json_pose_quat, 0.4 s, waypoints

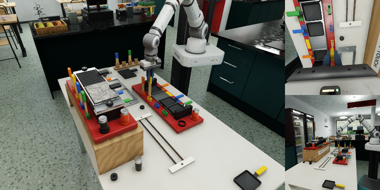R 438 -461 184, 0 0 -100, 31 -95 0, 11. Base. Camera 1370 -705 719, -81 17 -56, 21 98 0
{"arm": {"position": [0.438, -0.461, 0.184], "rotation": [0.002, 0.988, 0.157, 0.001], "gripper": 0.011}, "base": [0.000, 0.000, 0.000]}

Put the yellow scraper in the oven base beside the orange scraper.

{"arm": {"position": [0.439, -0.462, 0.173], "gripper": 0.000}}
